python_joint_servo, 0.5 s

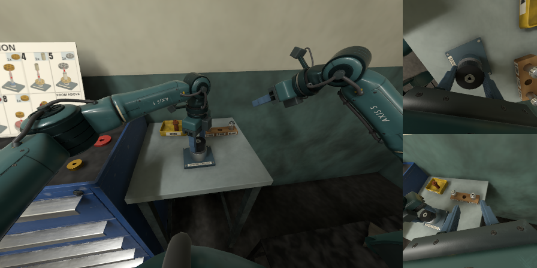R joints 59 62 -28 115 -106 78 18, 523 -274 211, 71 32 -63, 41 -91 0, 46. L joints 93 2 -84 70 -89 97 123, 490 -48 74, -1 0 -100, 82 -58 -1, 57. Torso joints 303. Base. Head -7 37. Camera 116 -12 396, 80 -10 -60, -13 -99 0
right.servo_j([1.034, 1.078, -0.494, 2.003, -1.852, 1.366, 0.306])
right.gripper.move(0.046)
left.servo_j([1.622, 0.038, -1.467, 1.217, -1.549, 1.691, 2.139])
left.gripper.move(0.057)
torso.move(0.303)
base.move(0.000, 0.000, 0.000)
head.move(-0.131, 0.639)

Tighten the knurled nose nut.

right.servo_j([1.035, 1.078, -0.494, 2.005, -1.852, 1.367, 0.307])
left.servo_j([1.621, 0.037, -1.464, 1.217, -1.550, 1.694, 1.019])
left.gripper.move(0.047)
